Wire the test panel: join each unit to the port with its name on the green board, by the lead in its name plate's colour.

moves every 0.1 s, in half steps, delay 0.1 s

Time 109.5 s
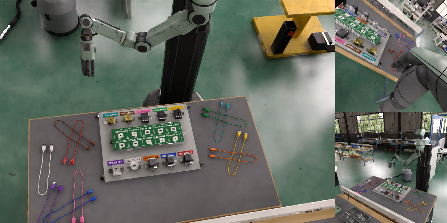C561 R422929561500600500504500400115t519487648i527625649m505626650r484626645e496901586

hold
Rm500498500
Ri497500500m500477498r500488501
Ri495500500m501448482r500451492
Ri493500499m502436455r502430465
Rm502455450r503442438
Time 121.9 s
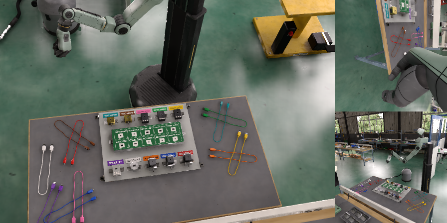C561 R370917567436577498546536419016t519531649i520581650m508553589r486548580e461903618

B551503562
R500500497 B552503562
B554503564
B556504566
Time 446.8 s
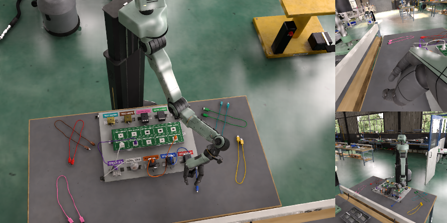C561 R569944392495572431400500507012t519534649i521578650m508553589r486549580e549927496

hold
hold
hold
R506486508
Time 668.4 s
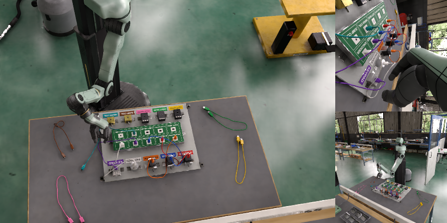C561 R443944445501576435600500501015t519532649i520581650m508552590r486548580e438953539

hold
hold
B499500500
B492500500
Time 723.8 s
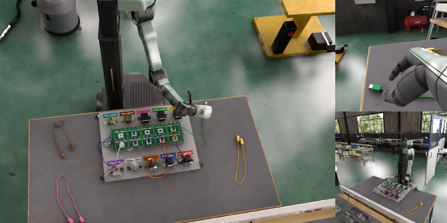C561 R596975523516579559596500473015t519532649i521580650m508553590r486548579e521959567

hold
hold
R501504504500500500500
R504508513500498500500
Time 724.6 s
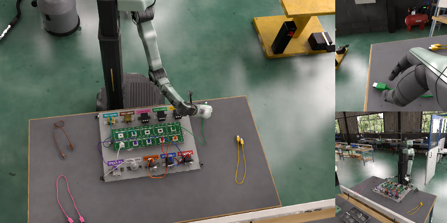C561 R598980528516579559596501473015t519532649i521580650m508553590r486548579e521962570

R508518520499498499500
R504514513
R501510507
R500506503
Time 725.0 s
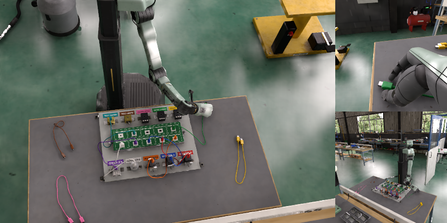C561 R600983532516579559597500475015t520532649i521580650m508553590r486548579e521964574

R501506501
hold
Rt498500500
hold
Rt498502500
Rt499506500i500497501
hold
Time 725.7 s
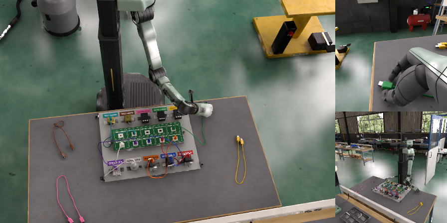C561 R600983532515579559597500475015t521532649i521580650m508553590r486548579e521964574

R501506501501500499500t499506499i500496500
Rt498506500i500494500
Ri500494500
Rt498505500i501494500
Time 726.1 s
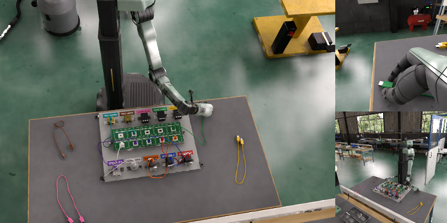C561 R600984532515579560597500475008t522537649i521576650m508553590r486548579e521964574

Rt498507499i501493500
Rt498507498i501495499
Rt498512496i501490496m500500497r500500497
Rt499518494i502485494m500499496
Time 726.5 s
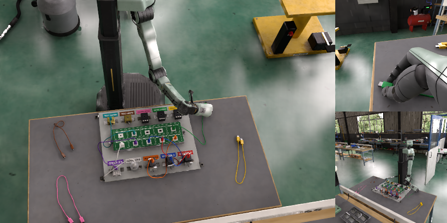C561 R600983532516579560597500475005t522538650i521572651m508553590r486548579e521964574

Rt499518494r500500496
Ri503485495m500500496r500500497
Rm500500496r500500497
Rm500500496r500501497
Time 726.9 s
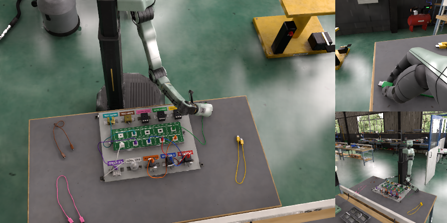C561 R600984532516579560597500475003t522540649i521571650m508552585r486549575e521964574

Rm500500496r500501497
hold
R500502500m500500496r500501497
R500498500
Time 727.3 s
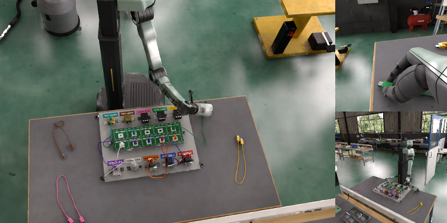C561 R600984532516579560597500475003t522540649i522571650m508552580r486550572e521964574

R500490500
R497466500493500498500t500515496i501486496m500501498r500501498
R490440498486498494500t501510497i500491497
R479420498475496491500t502509498m500501499
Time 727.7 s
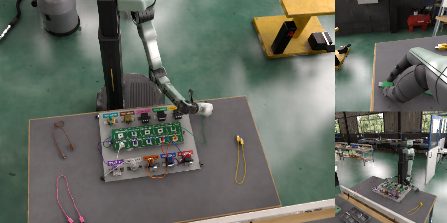C561 R599980532516580558597499475003t520540649i522572651m508553577r486551569e521964574

R468406498465494489500t502510497i502489496
R452406496461494488500t502512497i502487496
R437412491456494489500t501514496i502486496
R424424486455492493500t501516495i502485495
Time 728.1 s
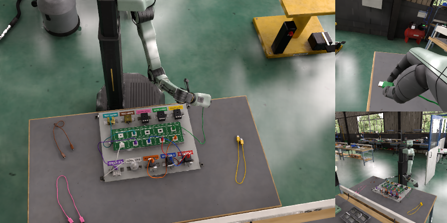C561 R593961530522590537597485480004t521540649i521572650m508554576r486551568e518965574

R416438483455492496500t502517495i503483494
R407452480455494496500
R402466480453494497500
R397480479452492501500
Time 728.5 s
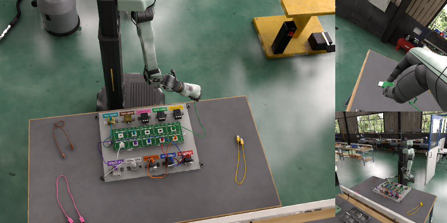C561 R574947525526597503596474492003t521540649i521571650m508554576r486551568e511965572

R396492477453494506500
R397508476453494509500
R400524476452494510500
R404542477453496511500
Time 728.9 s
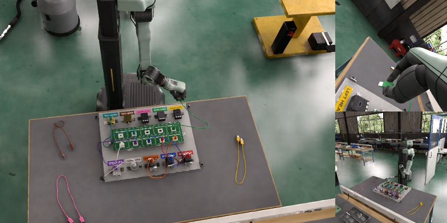C561 R554944519525593473597475504003t521540649i521571650m508554576r486551568e500969576

R413558480453498514500
R431572485456498517500
R449580490460498516500
R470568495468498513500
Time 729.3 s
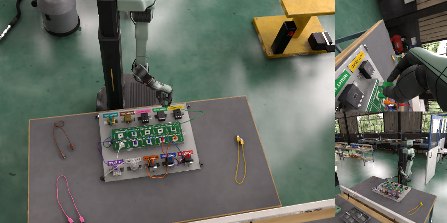C561 R532955513518577439598489515003t521540649i521571650m508554576r486551568e492978594

R486548500480500511500
R494526500
R499508499497500503500t503512497i502489497
R500502500t502508498i500493498
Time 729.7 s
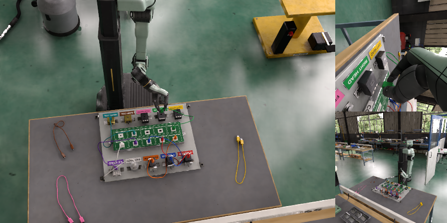C561 R528966512514567427599498517003t521540649i521571650m508554576r486551568e492981609

Ri501492498
hold
R500500500m500500501
hold
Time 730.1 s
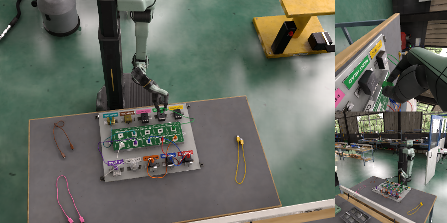C561 R528966512513567427599499517004t522540649i521572651m508554576r486551568e492981609

hold
R500504500503498500500
R500510500504494499500
R499514499506492500500
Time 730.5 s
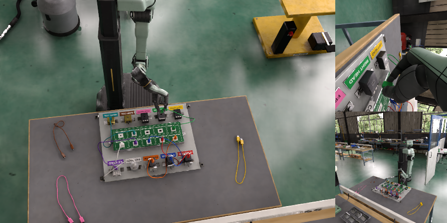C561 R528967512514568428598499518004t522540649i521572651m508554577r486551568e492981609

R499514499504492502500
R500512500503494500500
R500508500
R500506500
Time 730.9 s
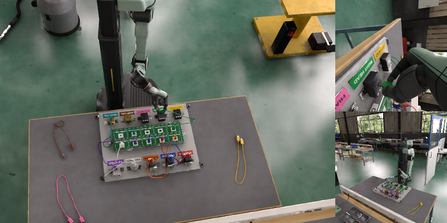C561 R528970512518570430597498523004t522540649i521572651m508554577r486551568e492981607

R500506500
R500506500
R501504501
R501504501
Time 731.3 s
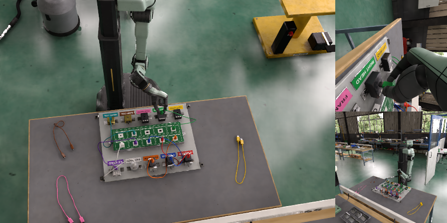C561 R528971512518570430597498523004t522540649i521572651m508554577r486551568e492981608

R500502500
Rt502509498i501490497m500500499
hold
Rt502508498
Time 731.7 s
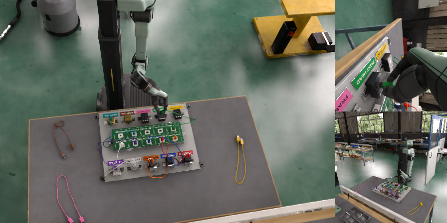C561 R528971512518570430597498523004t522540649i521572651m508554576r486551568e492981608

Rt502509498
R500502500
R497506500
Rt502510497i502489496
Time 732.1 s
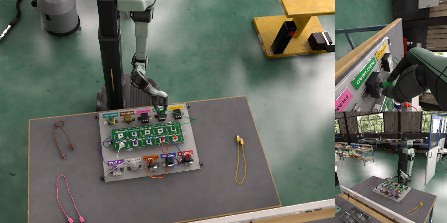C561 R528971512518569430597498523004t522540649i521572651m508554576r486551568e492981608

R497506500t502512497i502487496
R499506499t502514496i502486495
R499506499t502515496i502484495
Rt502516495i503482494
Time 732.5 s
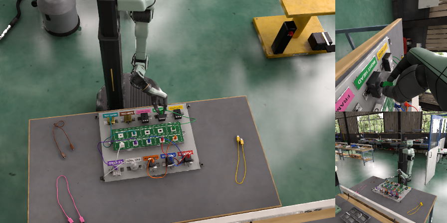C561 R528972512518569430597498523003t522541649i521572650m508554576r486551568e492981609

Rt502518494i503480493
hold
R499506499
R499508499
R499508499
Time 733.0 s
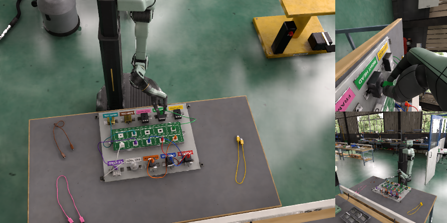C561 R527972512518569430597498523002t522541649i521572651m508554576r486551568e492981609

R499510499501502501500
hold
hold
R497510497t503521493i504476491
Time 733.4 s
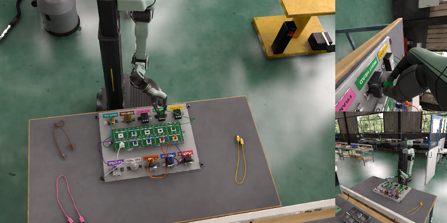C561 R527973512517569430597498523002t522541649i521572651m508554576r486551568e492981610

R497514497t505532487i507465484m500500501
R496518496t505535484i508462481
R496520496m500501500
R495520494
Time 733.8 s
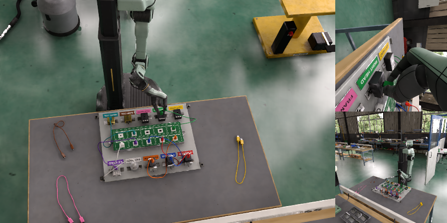C561 R527973512518569430597498523001t522543648i521572650m508554577r486551568e492981610

R495518494t505534485m500500499
hold
R495516494t503535484
hold
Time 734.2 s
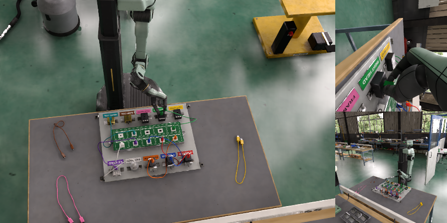C561 R527974512518569430597498523001t521543648i521573651m508554576r486551568e492982611

hold
R496508493t502518494i504479493
R496502493t501500500i500499500
R496502493t500499500i500500499
Ri500500499
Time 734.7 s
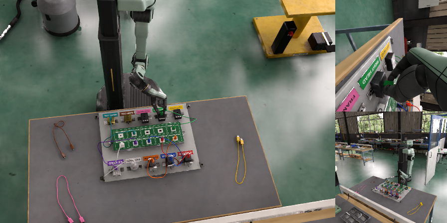C561 R527974512518570431597498523003t521543648i521576651m508554576r486551568e492982610

R497502497t499499500
Rt500498500i500498500
Rt500494500i500501500m500500501r500500501
Rt499491500i499504499m500500502r500498506
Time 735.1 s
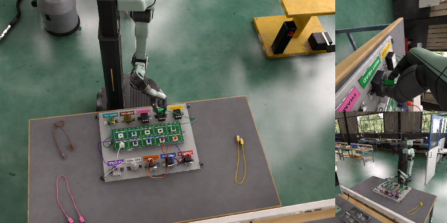C561 R527974511517570431597498523005t521542648i521578651m508554576r486551568e491981610

Rt499497500i500499499m500499509r500499506
Rt499497500i499501499m500500506r500499507
Rt500495501i500503500m500497506r500499506
Rt500491501i499507500m500498505
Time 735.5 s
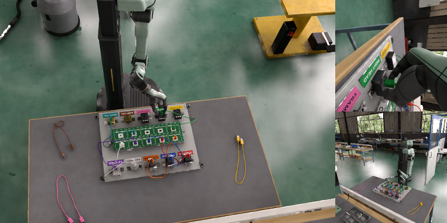C561 R526975511517570431597499522011t520536648i520580650m508553582r486550574e491981610

Rt500493500i500505500m499500506r500499503
Ri500502500
hold
hold
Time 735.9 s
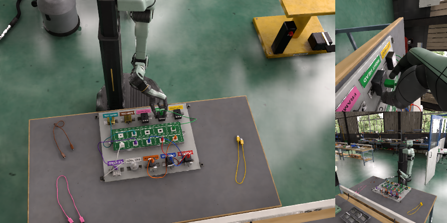C561 R526975511517570431597499522022t520528649i520586650m508552588r486548579e491981610

Rm500500501
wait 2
R498494507t500502500i500497500
R497486517t500504500i500495500
R496472528i500495500
R499458534t500502500i500496499
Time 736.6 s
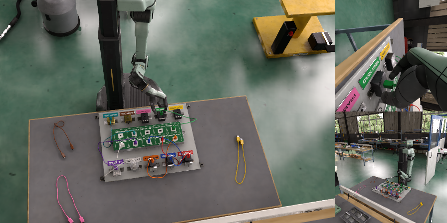C561 R526973513517570430597499523020t520529648i520584650m508552589r486548579e491982611

R515438524500502500500t501513497i502486496m500500498r500500498
R534422509t500501500i500499500m500501500r500500501
R561418492500502500500t500505499i500495499m500500499r500501500
R583422477500504500500t501513497i502487497m500500497r500501497
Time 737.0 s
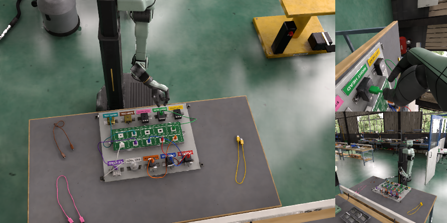C561 R529960518516570430598499521006t520537647i521574648m508552588r486548578e492981605

R600434472499504499500t499496501i499504501m500500501r500500501
R610446471497504500500t499492502r500499502
R616458468497504500500
R620470467499502499500
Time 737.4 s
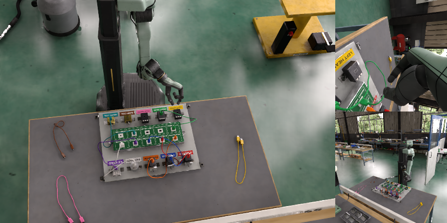C561 R550945512513569429598500518009t519536648i521576649m508552589r486548579e502975587

R621480465499502499500
R621486465499504499500
R621492465496504498500
R624498465496504498500
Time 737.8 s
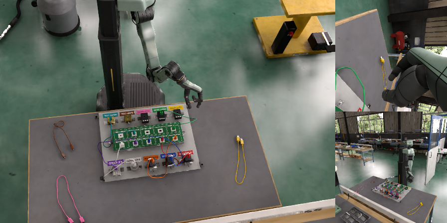C561 R577939505511569429599500515015t519532649i520580650m508553590r486548580e518968579

R624506465
R621514465497502500500
R620522464497504500500
R618528465497504497500
